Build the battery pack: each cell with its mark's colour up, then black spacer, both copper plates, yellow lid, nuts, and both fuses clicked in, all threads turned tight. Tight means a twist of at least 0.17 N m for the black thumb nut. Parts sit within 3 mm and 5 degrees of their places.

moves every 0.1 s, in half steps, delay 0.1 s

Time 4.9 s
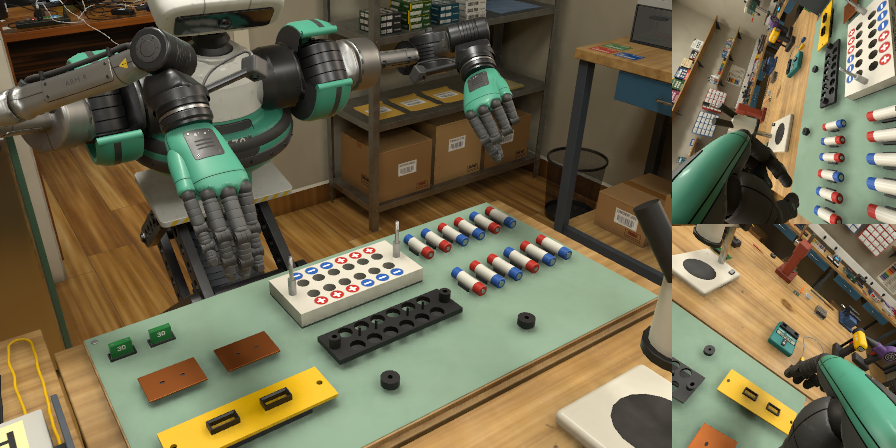C529 R473594414501600500553499415096t515488623i521606624m504606625r487607622l472604602e379573450 L568608499541585467535518592006t515468623i516439624m506456574r490459566l478461559e553596616

L523540494496528480500i499496501
L523540494496530480500t500501500
L522540491495530479500
L524540492495528479500
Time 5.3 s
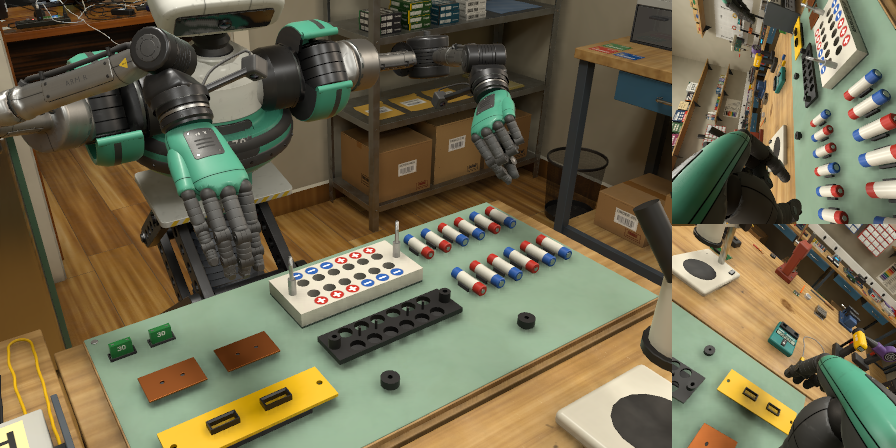C529 R473594415501600499553499415096t515488623i521606624m504606625r487607622l472604602e379573450 L573616497545577456555515582011t515472625i515435625m506456574r490460566l478461560e552597618

L524540492495528479500
R500500500 L524544492496530482500
L527546491496530482500
L530548488495528479500
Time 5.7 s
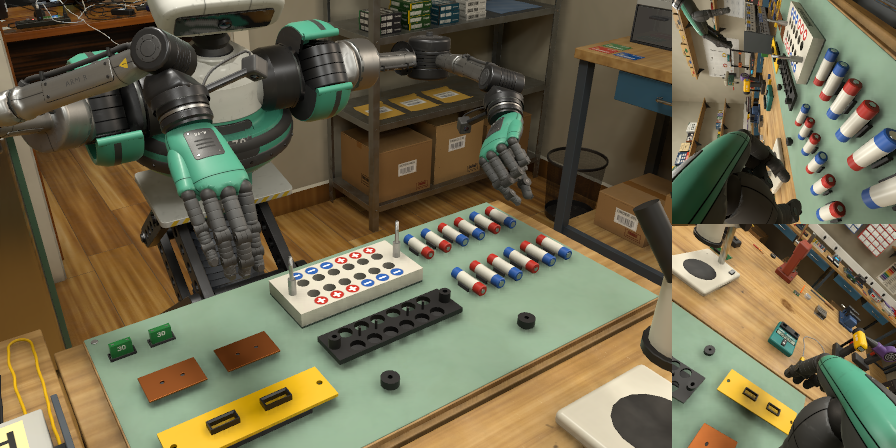C529 R473594415501600499553499415096t515488623i521606624m504606625r487607622l472604602e379573450 L578626495545570444573509568011t515472624i515435625m506456574r490460566l478461560e552597617

L530550488495526479500
L530552488496524485500
L530548488497520487500
L521532493498512490500
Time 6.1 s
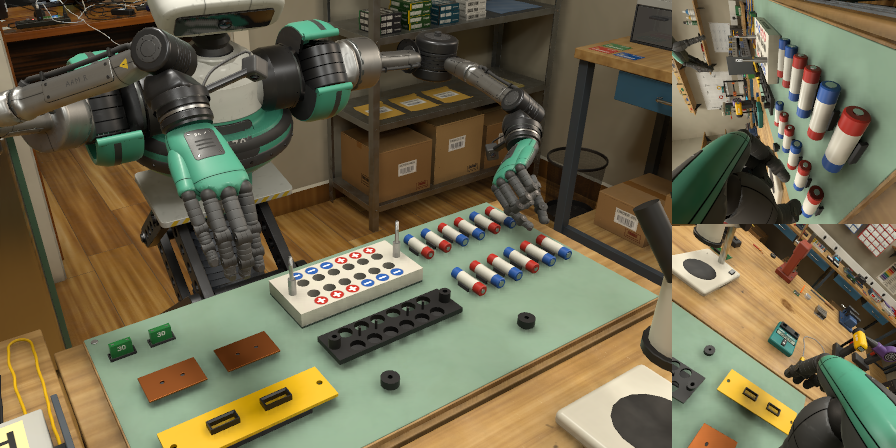C529 R473594414501600499553499415096t515488623i521606624m504606625r487607622l472604602e379573450 L585636492542563434584501555011t515472624i515435625m506456574r490460566l478461560e556595612

L508514497498506495500
hold
hold
hold
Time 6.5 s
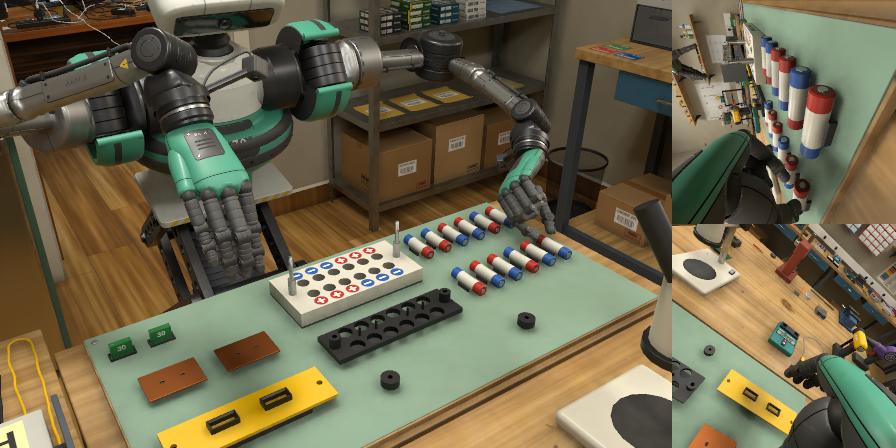C529 R473594414501600499553499415096t515488623i521606624m504606625r487607622l472604602e379573450 L586638491542561433585500553011t515472624i515435625m506456574r490460566l478461560e556595611

L500498500
hold
L498498499
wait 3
L504516502
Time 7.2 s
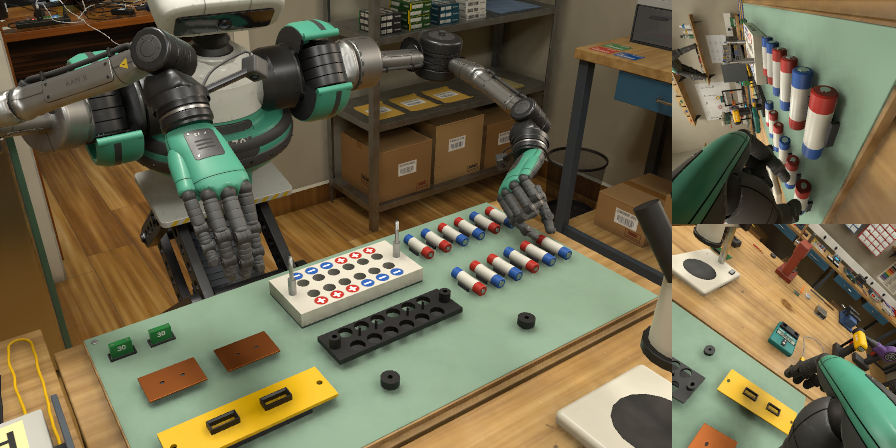C529 R473594414501600499553499415096t515488623i521606624m504606625r487607622l472604602e379573450 L586638491542561433585500553011t515472624i515435625m506456574r490460566l478461560e556595611

L505530503502498501500
L504524502
L502508501500500500500
Li500498500
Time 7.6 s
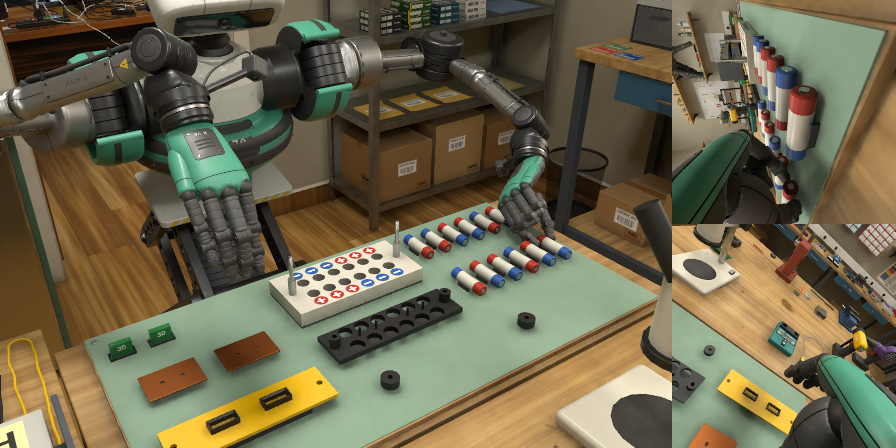C529 R473594415501600499553499415096t515488623i521606624m504606625r487607622l472604602e379573450 L587642492542562434585500553011t515472624i515436625m506456574r490460566l478461560e557595611

hold
L498500499
Li500497501
Li499497501
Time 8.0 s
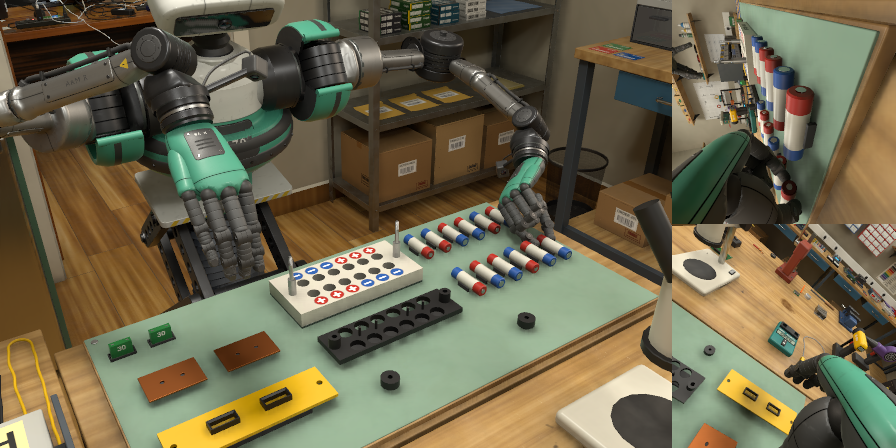C529 R473594415501600499553499415096t515488623i521606624m504606625r487607622l472604602e379573450 L587642492542562433585500553011t515472624i515436625m506456574r490460566l478461560e557595611

Lt500499500
Lt500495500i500505500
hold
Lt500495500i501506500
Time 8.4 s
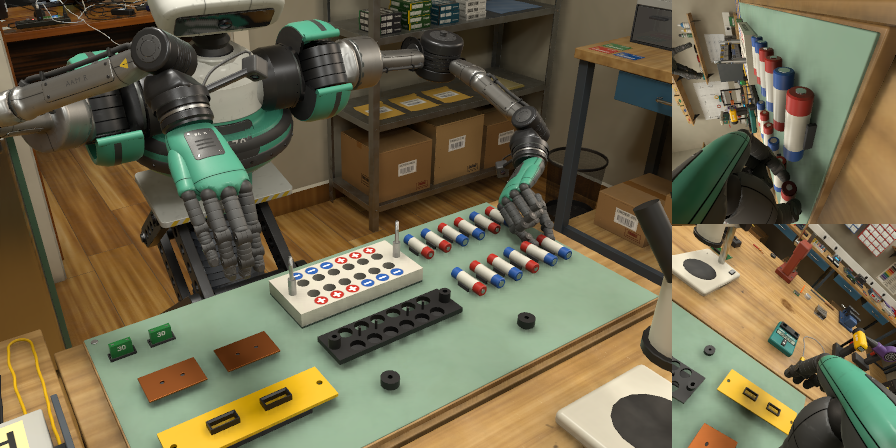C529 R473594414501600499553499415096t515488623i521606624m504606625r487607622l472604602e379573450 L587642492542562433585500553008t515469625i515437626m506457574r490460566l478461560e557595611

Lt500499499i500502499
Lt500494498i501506498m500500499r500500499l501500499
Lt501489497i502510497m500500497r500500497l501500497
L498484499t501492498i501507498
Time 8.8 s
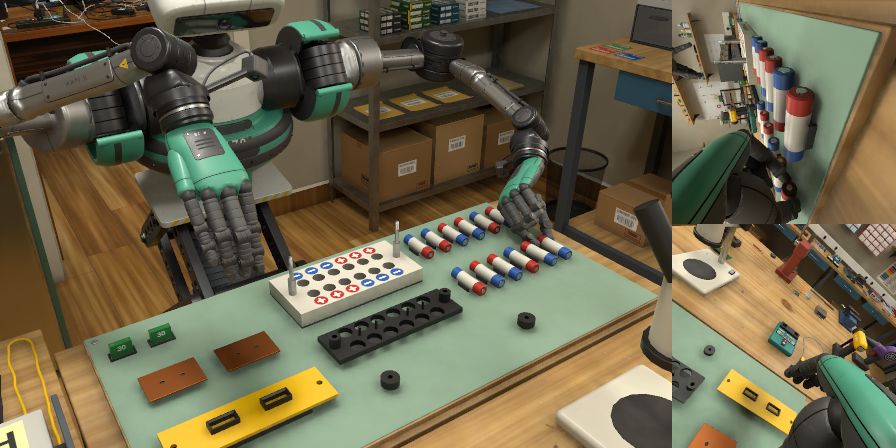C529 R473594414501600499553499415096t515488623i521606624m504606625r487607622l472604602e379573450 L587642491542562433585500553006t515469624i516439625m506456574r490460566l479461559e557595611

L495458497502500501500t501494499i501505499m500500497r500500497l500500497
L483432494508498506500m500500497r500500497l500500498
L467414490515496514500m500500497l500499498
L458404486521494520500i500506498m500500497r500499498l500499498
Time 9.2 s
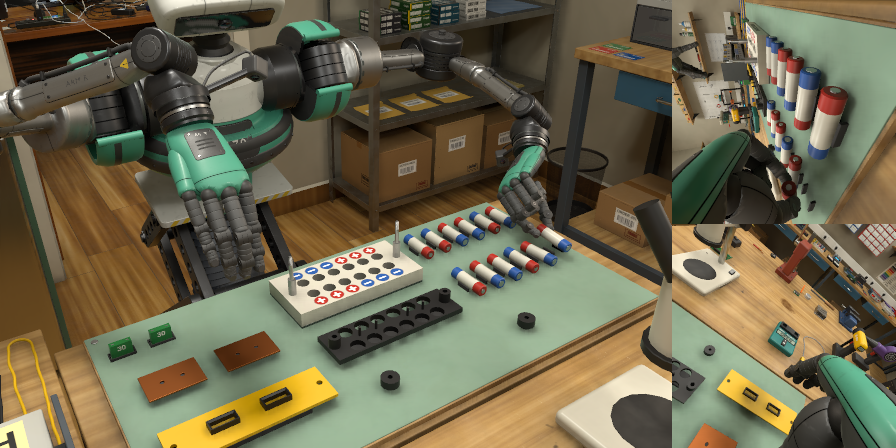C529 R473594415501600499553499415096t515488623i521606624m504606625r487607622l472604602e379573450 L584632491540566436584501554006t516468625i516439626m506456570r490460562l479461556e557593610

L456402485522494522500t500493498i500507498m500500497r499499498
L451406482524492523500t500492497i501508497m500500497r499499498l500499498
L445412481529492528500t500490497i501509497m500500497r500499497l500499498
L437424478533492532500t501489497i502510497m500500497l500499498
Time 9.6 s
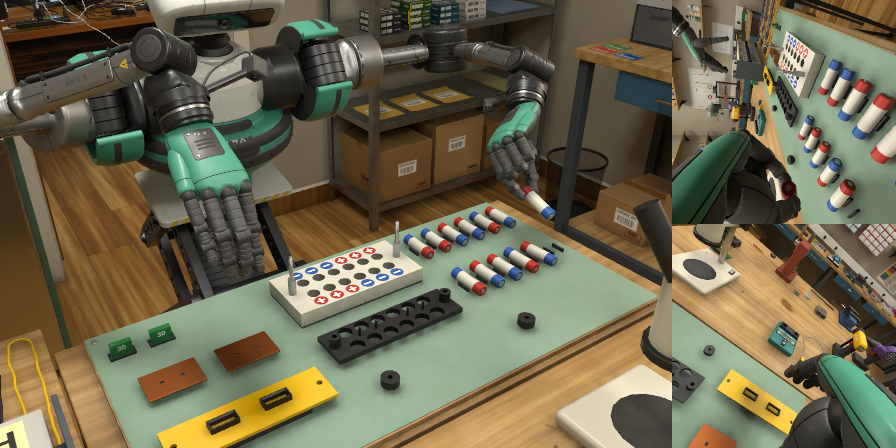C529 R473594414501600499553499415096t515488623i521606624m504606625r487607622l472604602e379573450 L574613488531581451581504558006t515468624i516440625m506456566r490459559l478459553e561587602

L432442475536490536500t501488497i502511497m500499498r500499498e514440431
L430460474538490537500i502512496m500499498e511444434
L430472474539490538500t501490497i501511496r499499499l500500499
L430488474539490538500t501494498i501507498
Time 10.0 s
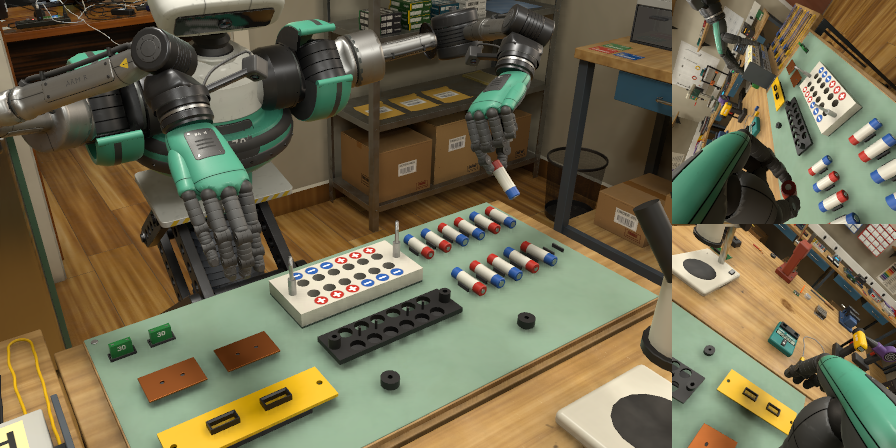C529 R473594414501600499553499415096t515488623i521606624m504606625r487607622l472604602e379573450 L559602484511597476575508565006t515468624i516440625m506455563r490458557l478458552e564576587

L433494473539488538500t501495499i501505499m500500501r500500501l501500501
L434498476539488538500m500501502
L434500476539490538500m500501503r500501502l501501502e495476439
L432502475538490537500
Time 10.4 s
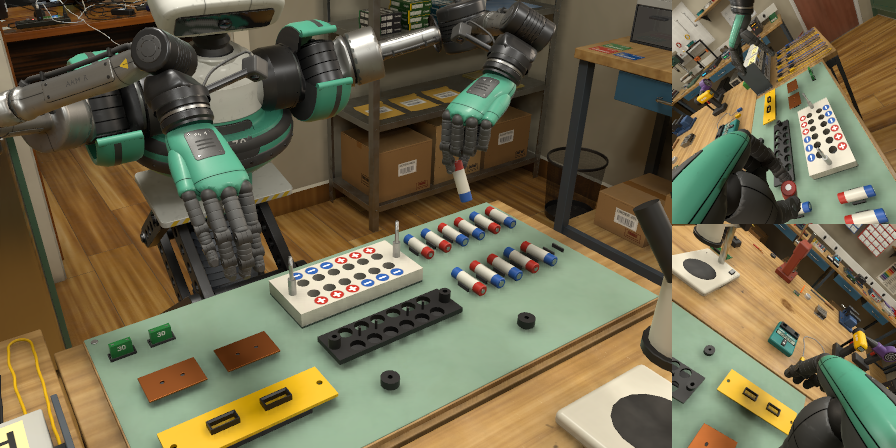C529 R473594414501600499553499415096t515488623i521606624m504606625r487607622l472604602e379573450 L543602479484599505567507574006t516468624i516439626m507456564r490458558l479458552e563570573

L432504475538490537500
L429514476537490534500e498516445
L426528474532492529500e504538448
L433548478524494523500e504554460
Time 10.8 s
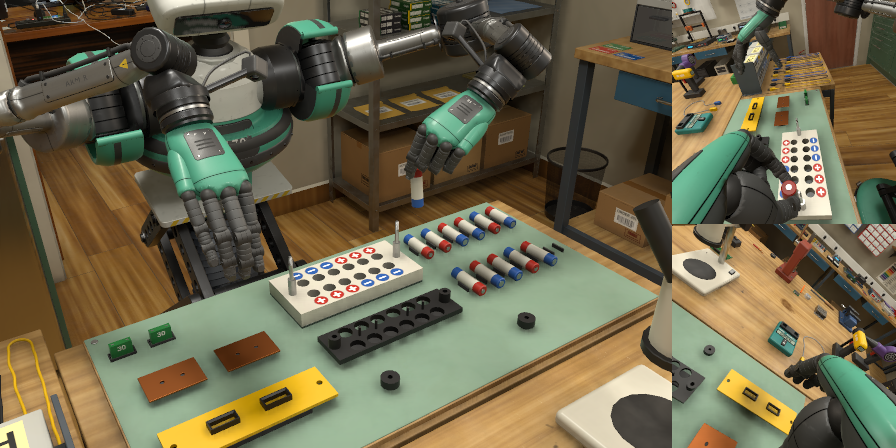C529 R473594414501600499553499415096t515488623i521606624m504606625r487607622l472604602e379572450 L527603475459587529561502579006t516468625i516439626m507456566r490458559l479459553e563572561

L445560484514494516500t500494498i500507498e506556474
L468568493507496508500e506550492
L487570498i501506498e504538496
L498552499t501495499e503524499
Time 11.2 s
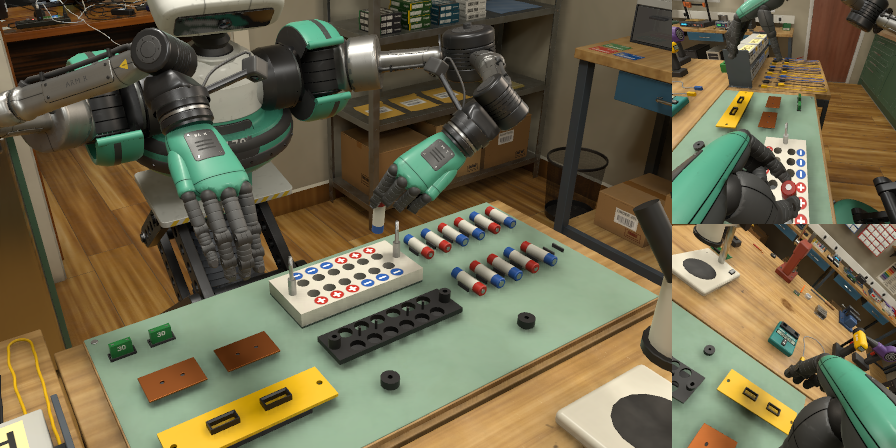C529 R473594414501600499553499415096t515488623i521606624m504606625r487607622l472604602e379572450 L517616472450579536558500581006t515468624i515439626m507456566r490458559l479459553e564583557

L500526500e501508498
Lt501494498
hold
Lt501494499
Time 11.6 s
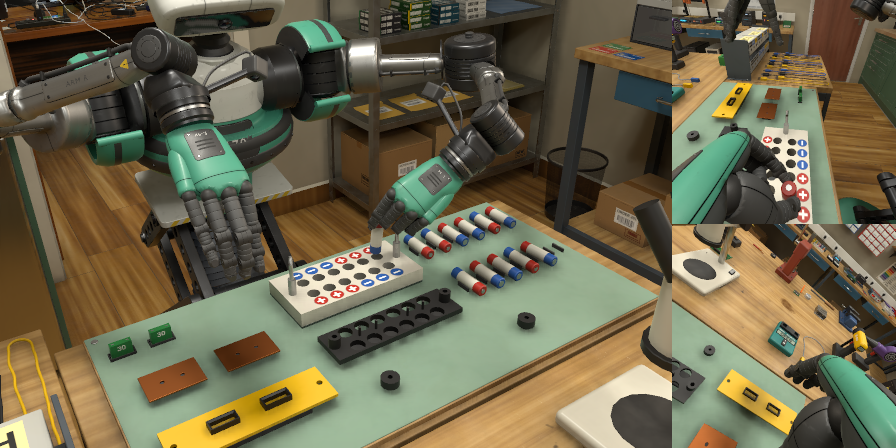C529 R473594414501600499553499415096t515488623i521606624m504606625r487607622l472604602e379573450 L517621472450579536558500581006t515468624i516439625m507456566r490458559l479459553e564584557

L498500504496500496500
L496500504489500486500
L494502504489500486500
L496504503493500492500
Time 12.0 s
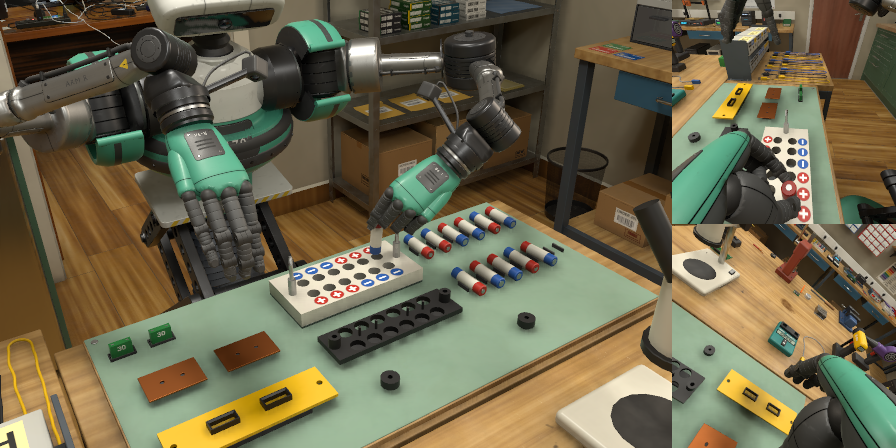C529 R473594414501600500553499415096t515488623i521606624m504606625r487607622l472604602e379573450 L517622473455583532558500581006t516468625i516439625m507456566r490458559l479459553e564583559

L499506502
L500508500500500500500
L500514500
L500522500
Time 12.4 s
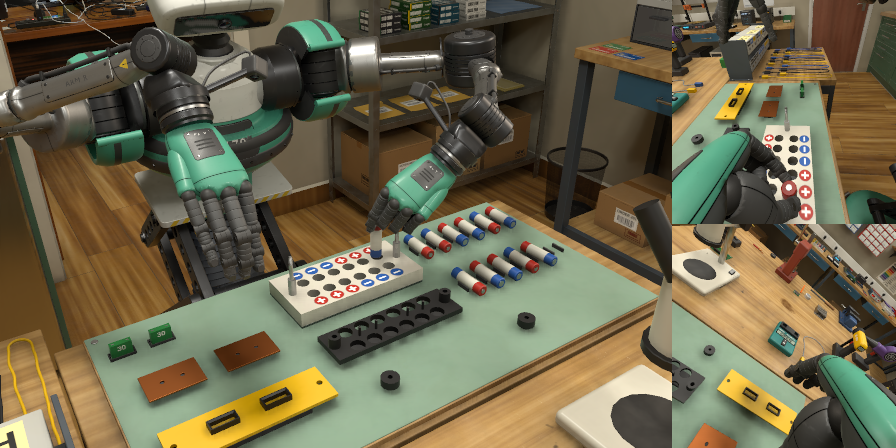C529 R473594414501600499553499415096t515488623i521606624m504606625r487607622l472604602e379573450 L516624473456584531558501581006t516468625i516439625m507456566r490458559l479459553e564583560

L500524500
L500520500
L500510500
L499504502
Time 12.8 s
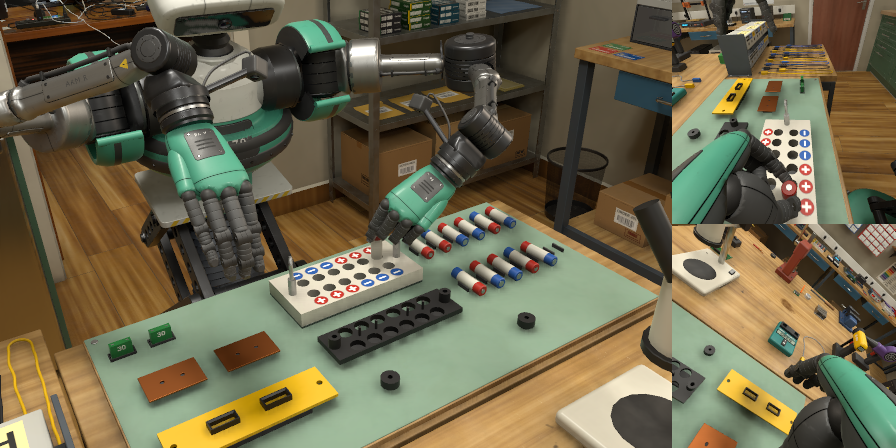C529 R473594414501600499553499415096t515488623i521606624m504606625r487607622l472604602e379573450 L516628473456584531558500581006t516468625i516439625m507456566r490458559l479459553e564585560

hold
hold
hold
Lt500497499i500502499
Lt500501500i500499500
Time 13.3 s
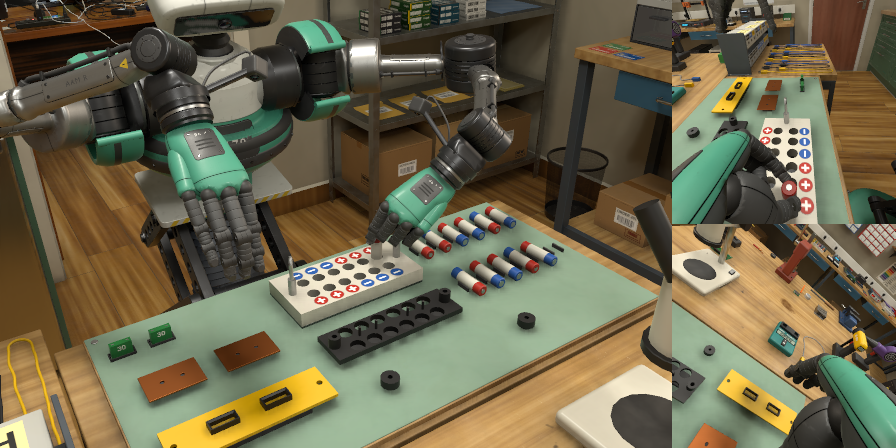C529 R473594414501600499553499415096t515488623i521606624m504606625r487607622l472604602e379573450 L516628473456584531558501581006t516468625i516439625m507456566r490458559l479459553e565585560

hold
Lt500502500i500499500
Lt500502500i500498500
Lt500503500i499497500
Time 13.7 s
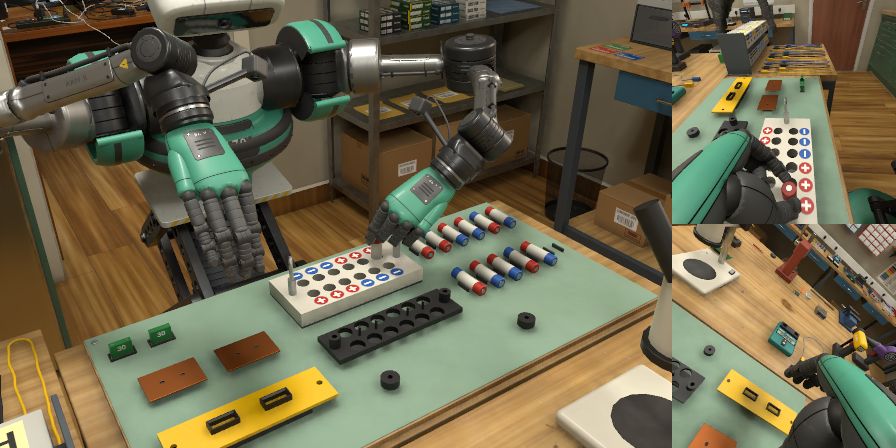C529 R473594414501600499553499415096t515488623i521606624m504606625r487607622l472604602e379573450 L516628473456584531558501581009t515470625i516438625m507456566r490458559l479459553e565585560

Lm500500501r500500501l500500501
Lt500501500m500500502r500500502
L508476502496502496500l500500503
L520440505489504490500m500500502r500500502l500500503e500470518
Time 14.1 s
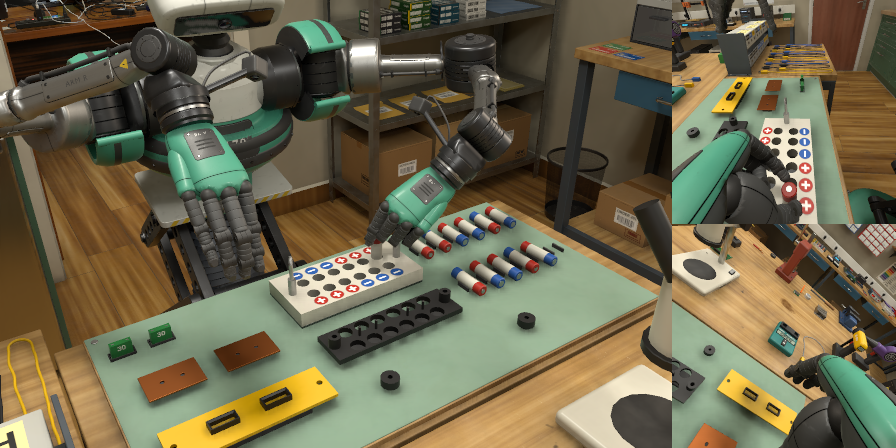C529 R473594414501600500553499415096t515488623i521606624m504606625r487607622l472604602e379573450 L517627473457585530559501581012t515473625i515434626m507456567r490458560l478460555e565585560

L538422512479506480500t500499500m500500502r500500502l500500503
L555426521468508471500m500500502r500500502
L566444524463510466500m500500502r500500502
L569458523462512463500m500500502r500500502l501500501
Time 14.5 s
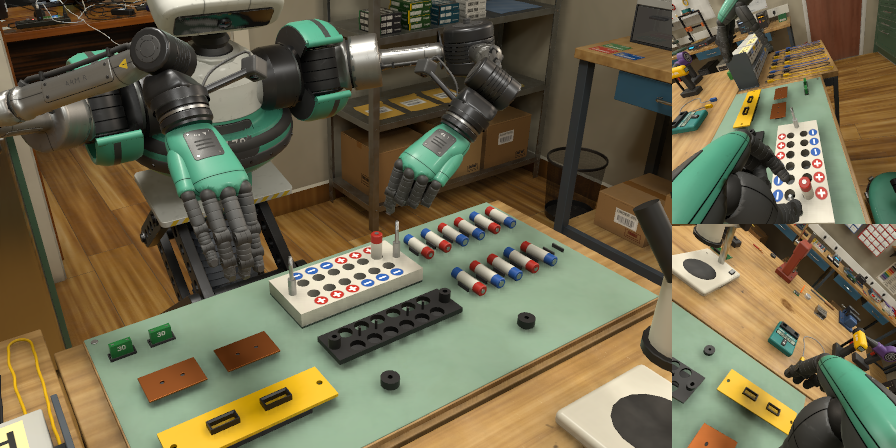C529 R473594415501600499553499415096t515488623i521606624m504606625r487607622l472604602e379572450 L528613476476596513564506577012t515472625i515434626m507456570r490458563l478460557e565579569

L568474521462512463500m500500502
L564486521462512463500m500500502r500500502
L563494522462512463500m499500502r500501501l500501501
L563498522462510463500m499500502r500501501
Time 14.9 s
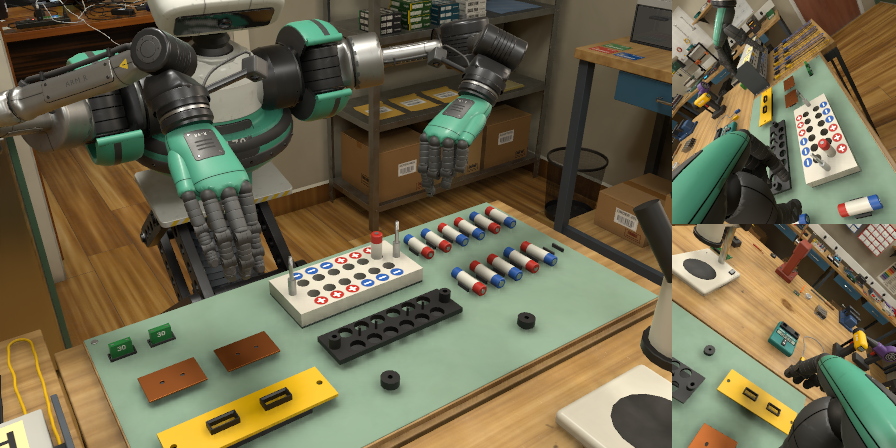C529 R473594414501600500553499415096t515488623i521606624m504606625r487607622l472604602e379572450 L543609479502599486572508569011t515472625i515434626m507457572r490459565l479460558e565581582

L563504522462510463500m500500502r500501501
L564506521462512463500
L565514521462512463500m500500501
L567524522462512463500
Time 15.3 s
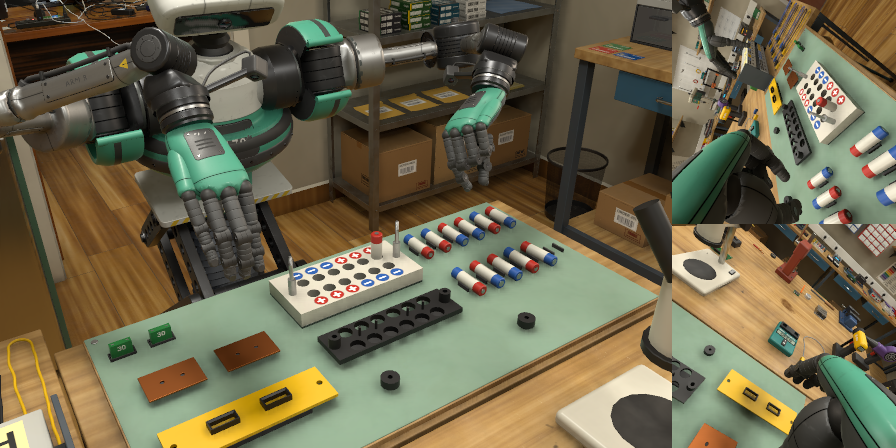C529 R473594414501600500553499415096t515488623i521606624m504606625r487607622l472604602e379572450 L558610482525587458579506561011t515472625i515434626m506457574r490460566l478461559e563586597

L565540521465510467500
L563556518468508471500
L553572515476508477500
L543582512484506483500
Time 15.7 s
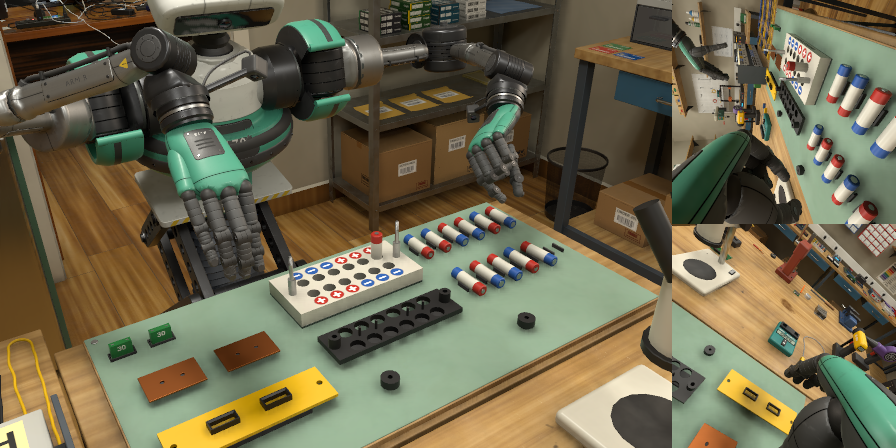C529 R473594415501600499553499415096t515488623i521606624m504606625r487607622l472604602e379572450 L572620485538568438584502554011t515472625i515434626m506457574r490460566l478461559e558590608

L536588509490504488500
L530588506493502492500
L520566505494502495500
L509530504
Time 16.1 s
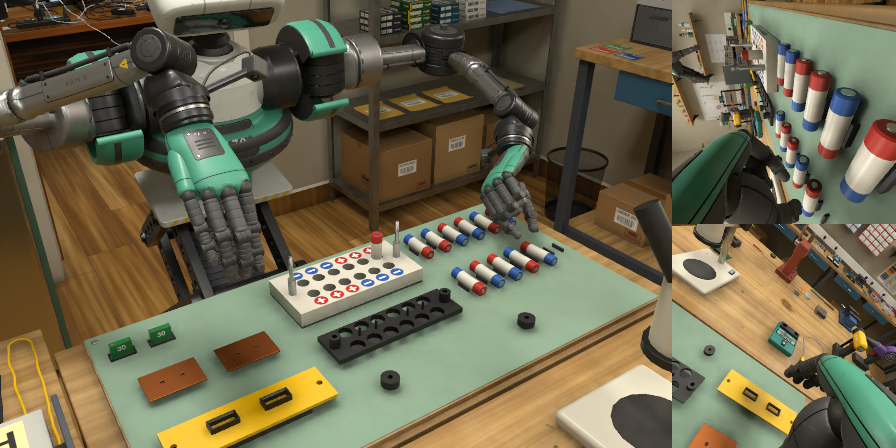C529 R473594414501600499553499415096t515488623i521606624m504606625r487607622l472604602e379572450 L578637486541562433585500553011t515472625i515434626m506457574r490460566l478461559e557592609

L501506503
hold
hold
L499508497500496500500
L500522496500488500500
